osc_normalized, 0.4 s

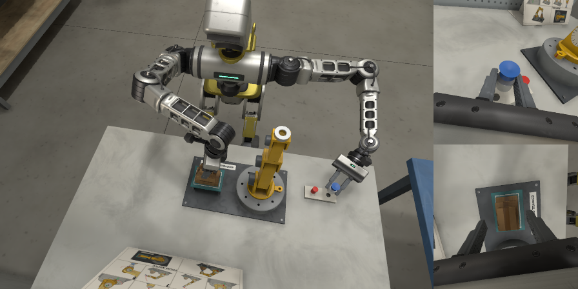R 459 -31 181, 3 -26 -97, -100 -8 0, 70. L 440 437 84, 76 -50 -42, -55 -83 0, 28. Base. Camera 809 73 973, -48 -9 -87, -16 99 -1

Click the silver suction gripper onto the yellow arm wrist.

[0.007, -0.076, 0.099, 0.001, 0.010, 0.455, -0.28, 0.030, -0.277, 0.520, -0.018, -0.019, -0.174, 0.66, 0.000, 0.000, 0.000]
